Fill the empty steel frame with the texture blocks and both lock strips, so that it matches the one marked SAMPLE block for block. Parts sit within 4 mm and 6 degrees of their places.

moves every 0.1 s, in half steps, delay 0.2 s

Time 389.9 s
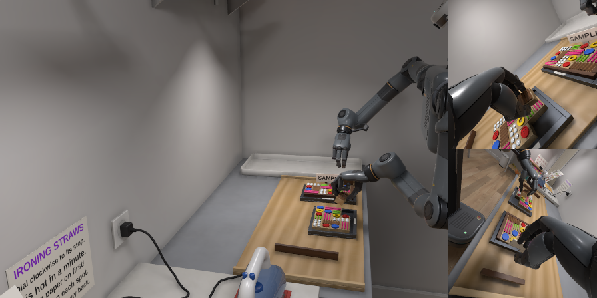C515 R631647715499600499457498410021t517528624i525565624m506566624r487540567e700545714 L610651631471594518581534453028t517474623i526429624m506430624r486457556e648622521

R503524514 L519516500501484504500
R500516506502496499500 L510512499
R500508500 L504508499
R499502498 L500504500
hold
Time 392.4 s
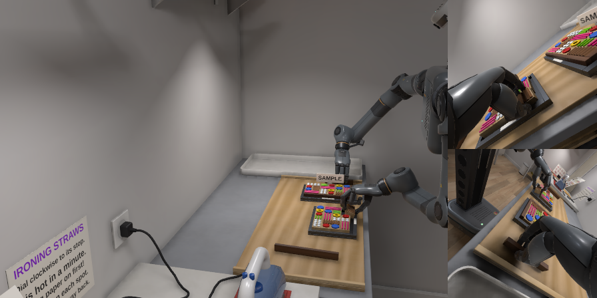C515 R635669722500600501472501404010t517534624i525560625m506561624r487540567e691562714 L617664630464592513588538470029t518472623i526426625m506427625r486457556e656624526

Rt501508498i500497499m500499499r500500498 Li500500499m500500499
Rt501513496i500496498m500498498r500500497 Lt499506501
Ri500495498m500496498 Lt499507501
Ri500494498m500495498r500500497
Rr500500497 L500506500t499508501
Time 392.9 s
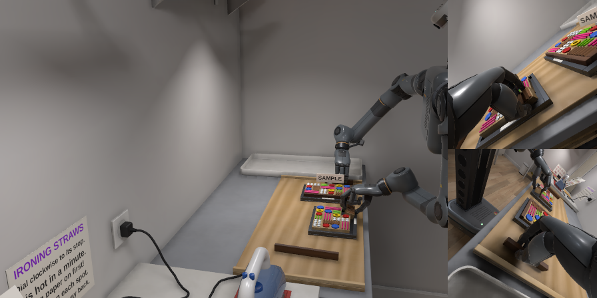C515 R635669722500600501473501404008t517535624i525560625m506560624r487540565e691562714 L617664630464592513587538470030t519473623i526425625m506426624r486457556e656624526

R500494500 L501502502501496502500
R500484500r500500497 L501498502502492506500t499509501
R500470500 L494498502i500501500m500501500
R500458500 L484500503t500507501
R500450500r500501497 L476502504500498500500t500504501
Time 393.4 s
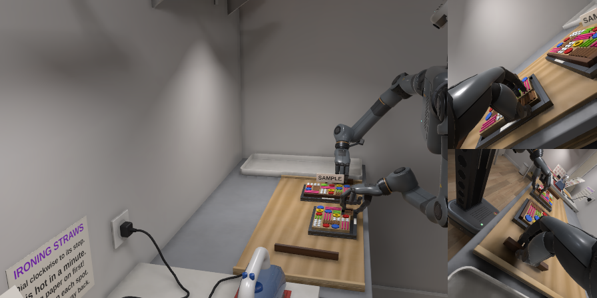C515 R635667722500600501473501404007t517536623i525559625m506559624r487540561e692560714 L616663630462592513588540473033t518476623i526425624m506426624r486457556e656624527

R497452499 L475504502
R497464499 L481506500t500500501
R500476500 L487504500t500499501
R501486502r500501499 L494500502t501498500
R500494500 Lt501496500
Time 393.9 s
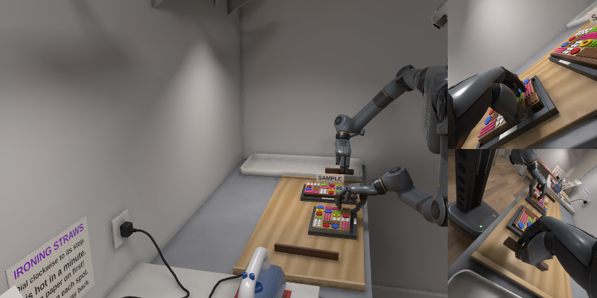C515 R635656722500600501472501404007t517536623i525559625m506559624r487541557e696552715 L612663631462591512588540474038t517481624i526426624m506427624r486457556e655624529

L504498501t501495499
L508496499t501494499
L509488501t501494499
L509480501t501495499
L506472500t500499499r500500501e497498499
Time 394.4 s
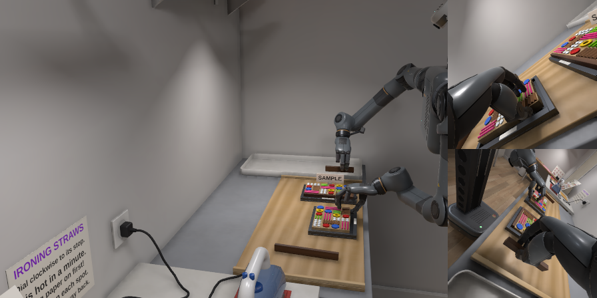C515 R635654723500600501472501404007t517536623i525559625m506559624r486542556e696551715 L612663631461591512588541474036t518479624i526426624m506427624r486457556e655624529

L504468501t499502500i500501500r500501505
L500468500t499504500r500503507
L500472500r500502507
L500480500t499503500r500501505
L500488500r500500503
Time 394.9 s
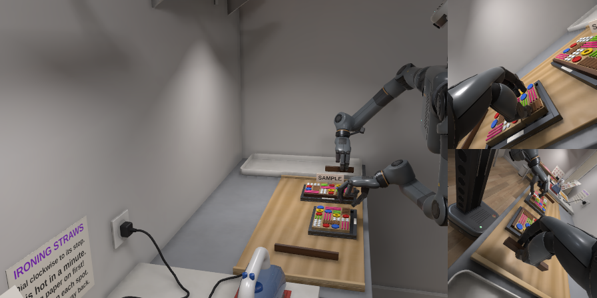C515 R635654723500600501472501404007t517536623i525559625m506559624r486542556e696551715 L613656631461591512588541474033t518477623i526427624m506427624r487458561e655624529

Lr500500502
hold
hold
R498484494 L490494489499508498500t500496500i500504500m500504500
R497466486 L479486476499516496500
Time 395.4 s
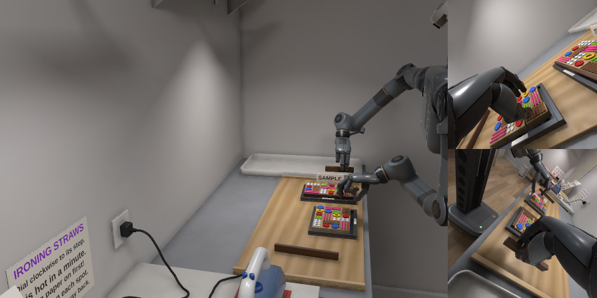C515 R635654723500600501472501404007t517536623i525559625m506559624r486542556e696551715 L613653631461591512588541474036t517479623i526427624m506427624r487460566e656624529

R491454467 L462484458498526494500i500504500m500504500
R485452444 L448488444495536491500t500497500i500504500m500504500e447474409
R477460421499498498500 L436492433494544489500t500497500i500504500e428456392
R471472404 L429494425494550489500e416432383
R470486396 L427494424492552490500t499500500i500499500e407408386
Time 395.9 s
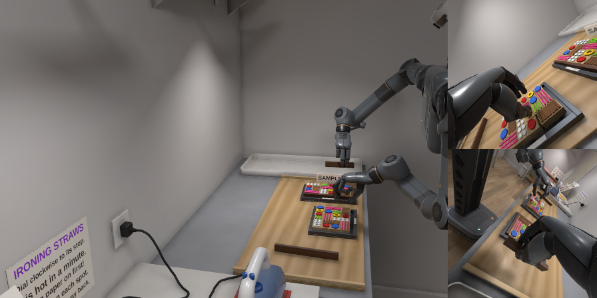C515 R633645716500600501472501404007t517536623i525559625m506559624r486542556e699545714 L606650624468593517583536457027t517475623i525431624m506432624r487459566e648621515

R469496394 L427496426490552491500t500496500i500501500m500502500r500500499e402386401
R469500394 L427498426488554491500t500501500i500499500m500499500r500500501
R470500396499498503500 L428498428488554491500t500497500i500502500m500501500r500501500
R473500404 L434498432489548493500t500500501i500501500m500500501r500500501
R474500409 L436498433489544493500t500497500m500502500
